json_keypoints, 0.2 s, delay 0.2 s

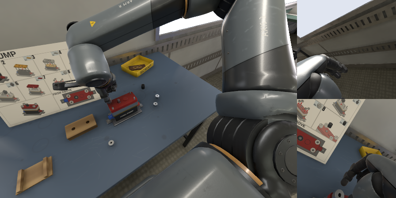R 470 -64 953, -1 0 -100, 94 -34 -1, 15, tips 17 24 124, 25 69 125, 6 43 74, -13 40 66. L 312 566 1011, 0 1 -100, -70 -71 -1, 96, tips 17 13 122, 29 -106 123, 6 -107 125, -18 -107 121. Base. Camera 117 -41 1286, 57 -35 -74, -52 -85 0
{"right": {"points": [470.9, -64.3, 1072.8, 453.4, -57.9, 953.0, 486.5, -69.9, 952.7], "thumb": [17.0, 24.3, 124.0], "index": [25.5, 68.5, 125.2], "middle": [5.6, 43.5, 74.5], "ring": [-13.1, 40.3, 66.4]}, "left": {"points": [312.2, 565.4, 1131.0, 271.8, 525.1, 1010.6, 353.1, 607.8, 1011.5], "thumb": [16.9, 12.7, 122.0], "index": [29.1, -106.0, 123.5], "middle": [5.6, -106.9, 124.6], "ring": [-18.0, -107.0, 121.0]}, "base": [0.0, 0.0, 0.000]}

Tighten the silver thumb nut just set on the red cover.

{"right": {"points": [473.9, -63.6, 1059.6, 458.8, -68.7, 939.7, 486.7, -57.8, 939.5], "thumb": [17.0, 29.3, 124.0], "index": [25.5, 64.0, 125.2], "middle": [5.6, 43.7, 74.3], "ring": [-13.3, 40.4, 65.9]}, "left": {"points": [312.3, 565.3, 1131.1, 271.9, 525.0, 1010.6, 353.2, 607.8, 1011.6]}, "base": [-0.1, 0.1, 0.000]}
